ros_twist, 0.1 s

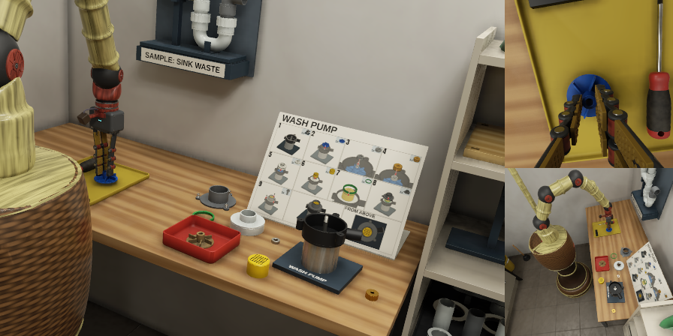R 606 168 49, 0 -1 -100, 18 98 -1, 18. Base. Camera -635 -738 666, 88 32 -36, 38 -92 11

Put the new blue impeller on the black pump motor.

twist: {linear: {x: -0.012, y: -0.055, z: 0.101}, angular: {x: 0.00, y: 0.00, z: 0.00}}
gripper: {position: 0.015}
cmd_vel: {linear: {x: 0.000, y: 0.000}, angular: {z: 0.00}}
